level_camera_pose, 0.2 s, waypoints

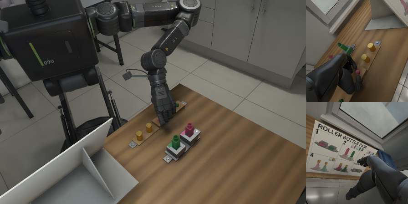R -410 358 370, 0 100 0, 35 0 -94, 96, tips 15 -12 123, 21 106 124, 4 106 125, -13 107 122, -28 104 102. L -27 624 560, 0 100 0, -24 0 97, 12, tips 17 -28 107, 18 -66 108, 6 -44 75, -10 -41 66, -21 -39 60. Base. Camera 641, -6 69 73, 100 9 0
R398589342500600500535500406096t500500500i500500500m500500500r500500500l500500500 L493656390500600500476500597012t500500500i500500500m500500500r500500500l500500500 B500500500

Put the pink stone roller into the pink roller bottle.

R398589343 L493657390500600500475500597012t500500499
